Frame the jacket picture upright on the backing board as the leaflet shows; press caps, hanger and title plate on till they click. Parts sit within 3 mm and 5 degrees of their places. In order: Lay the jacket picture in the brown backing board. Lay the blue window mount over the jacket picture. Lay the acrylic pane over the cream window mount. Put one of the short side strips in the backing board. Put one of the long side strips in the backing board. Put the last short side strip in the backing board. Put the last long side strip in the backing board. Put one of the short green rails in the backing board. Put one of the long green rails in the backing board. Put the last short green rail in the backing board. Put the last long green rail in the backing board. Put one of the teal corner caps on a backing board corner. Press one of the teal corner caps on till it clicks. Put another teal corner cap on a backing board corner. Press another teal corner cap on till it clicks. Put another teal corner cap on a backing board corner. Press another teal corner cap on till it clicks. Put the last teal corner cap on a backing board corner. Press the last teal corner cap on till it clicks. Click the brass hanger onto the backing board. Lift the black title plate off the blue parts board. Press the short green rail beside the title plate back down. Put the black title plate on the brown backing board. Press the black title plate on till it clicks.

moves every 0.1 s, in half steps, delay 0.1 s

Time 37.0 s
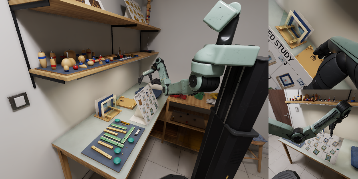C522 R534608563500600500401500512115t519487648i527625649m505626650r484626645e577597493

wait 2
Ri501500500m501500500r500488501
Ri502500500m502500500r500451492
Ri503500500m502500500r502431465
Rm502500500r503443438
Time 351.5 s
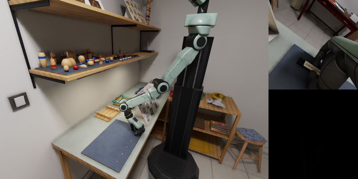C522 R511682457500600500590500456004t523538628i524571630m508553584r487549574e556586481

R492454498m500500496r500501497
R476450492
R462450488m500500497r500501497
R456458486
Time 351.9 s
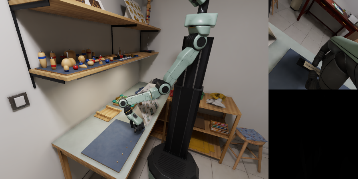C522 R509673456500600499590500456004t522538628i524571631m508553579r487550571e558587481

R462466488m500501498r500501498
R470472490
R480480494
R490488496
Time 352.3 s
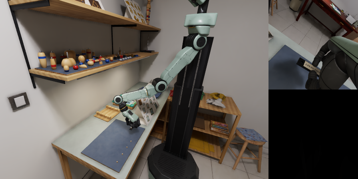C522 R500665453500600500590500456005t522538628i524570631m508554576r487551568e551582479

hold
hold
hold
B501500498
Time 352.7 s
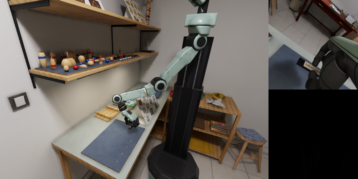C522 R499663453500600500590500456005t522538628i524570631m508554576r487551568e549581479

B504500493
B509500485
B514500476
R498502500 B518499469
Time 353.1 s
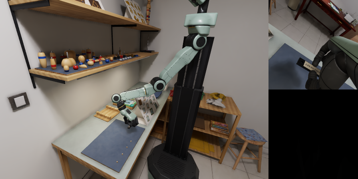C522 R496663455500600500588500453005t522538628i524570631m508554576r487551568e548581479

B522499462
B526499457
B529499452
B531498446
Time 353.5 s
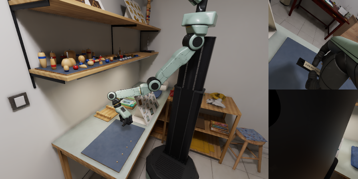C522 R485663462500600500582500442005t522538628i524570631m508554576r487551568e540581480

R498500500 B534498441
B536498439
B537498437
B538498435
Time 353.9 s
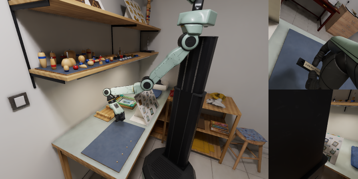C522 R469663476500600500570500428005t522538628i525570631m508554576r487551568e527580482

B538498434
B537498435
R501500502 B536498437
B535498440
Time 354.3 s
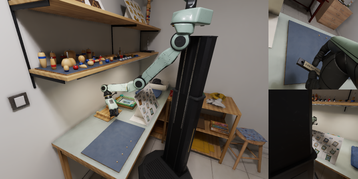C522 R456663493500600500554500416005t522538628i524570631m508554576r487551568e514580488

B533498444
B530498449
B527498454
B523499461
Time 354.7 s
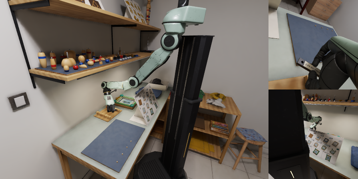C522 R448663510500600500539500408005t522538628i525570631m508554576r487551568e504580495

R501500499 B519499468
B515499474
R501498499 B511499481
B506499489
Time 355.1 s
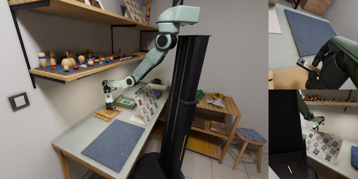C522 R445664519500600500530500405005t522538628i525570631m508554576r487551568e498581500

R500498497
hold
hold
hold
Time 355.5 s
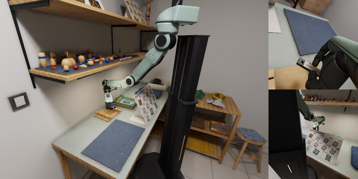C522 R444663520500600500529500404005t522538628i525570631m508554576r487551568e497581501

hold
R495496506500508500500t501505499i501494497r500501499 B500500500
R489490514500518500500
R485486524500530500500
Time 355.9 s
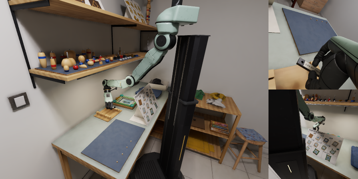C522 R443663521500600500524500403005t523538629i525570631m508554576r487552567e498581501

R481482529500538500500
R476478535500548500500
R473476540500558500500
R472472548500566500500
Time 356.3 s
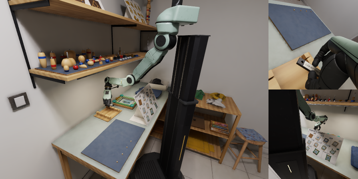C522 R438658528501600500492500400005t523538629i525570631m508554576r487552567e499579505

R472470550500574500500
R473468552501578501500
R476470552501578501500
R482472549500578503500
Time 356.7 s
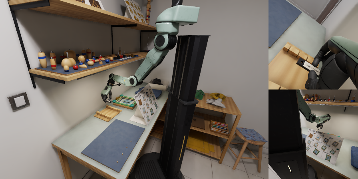C522 R432652539501600500439501420005t523538629i524570631m508554576r487552567e505582507

R487474546500580503500
R496476540501580501500
R503476538503578500500
R509476534503576500500
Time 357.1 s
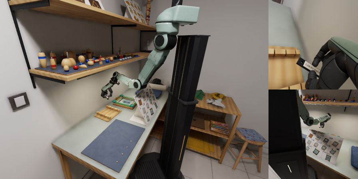C522 R430646549501600499405500470005t523538629i524570631m508554576r487552567e514589502

R514476532503574500500
R519478529503570500500
R522478526504568498500
R525480526503568497500
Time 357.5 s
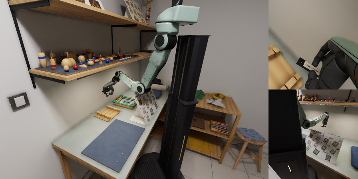C522 R433641556500600499403501525005t523538629i524570631m508554576r487552567e522595494

R528482526501570499500
R529486525500570497500
R530492526500570497500
R532498527500570497500
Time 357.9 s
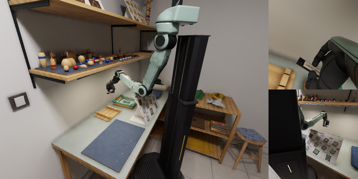C522 R439637562501600497429502571005t523538629i524570631m508554576r487552567e524597488

R533506523501572499500
R533512523504572498500
R533520520504572498500
R532524519504572498500
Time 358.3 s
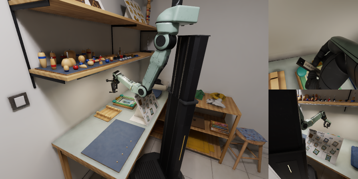C522 R446639568499600498477502597005t523538629i524570631m508554576r487552567e523597486

R536530517504574496500
R539532517504578496500
R543532516504578496500
R546528516501578496500
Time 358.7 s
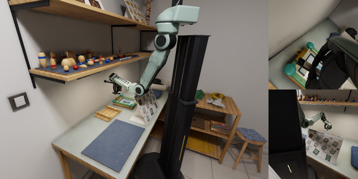C522 R454645572499600501534500594005t523538629i524570631m508554576r487552567e518595489

R553526514500580494500
R561526514498580496500
R571528509498580496500
R581526508497580497500
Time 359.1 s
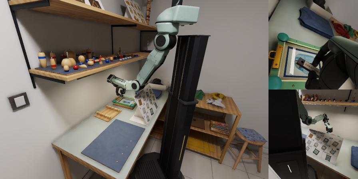C522 R466652576500600501582499558005t523538629i524570631m508554576r487552567e510589497

R591526503499576499500
R598528499499574499500
R595530496499566499500
R586528496500558500500
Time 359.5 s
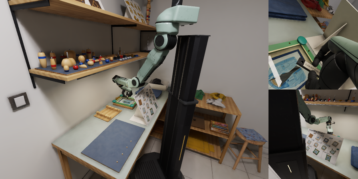C522 R486658576500600500600500504005t523538629i524570631m508554576r487552567e510585506

R576528495500548500500
R566528494499540499500
R552528494499532499500
R538528497500522500500
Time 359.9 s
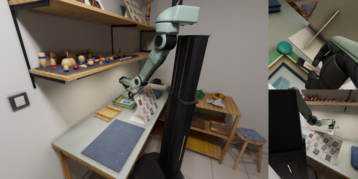C522 R502665576500600500595500469005t523538629i524570631m508554576r487552567e517585511

R524526498500514500500
R513522498500508500500
R504514498
hold
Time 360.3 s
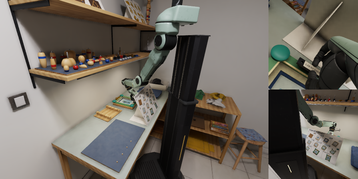C522 R507670575500600500591500459005t523538629i524570631m508554576r487552567e519584514

R500500500
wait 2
R500500500
R503504500501502499500
R504508498503502497500
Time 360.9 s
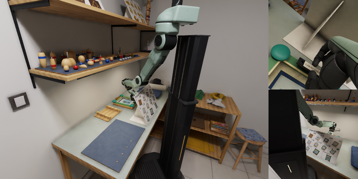C522 R507670575500600500592500460005t523538629i524570631m508554576r487552567e519584514

R504508498503500497500
R501506499501500499500
R500504500
R500504500
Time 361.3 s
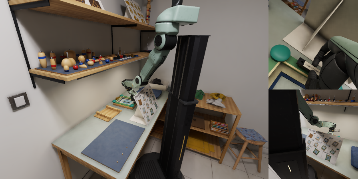C522 R508672575502600501591499459005t523538629i524570631m508554576r487552567e518584515

R500506500
R499506499
R500504500
R500502500
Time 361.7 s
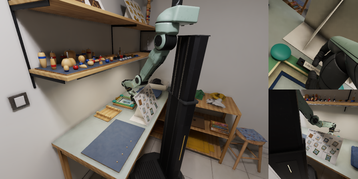C522 R508673575502600501591499459005t523538629i524570631m508554576r487552567e518583515

hold
hold
R501506499
R501512499501500499500t502510496i502490494m500500501r500499501
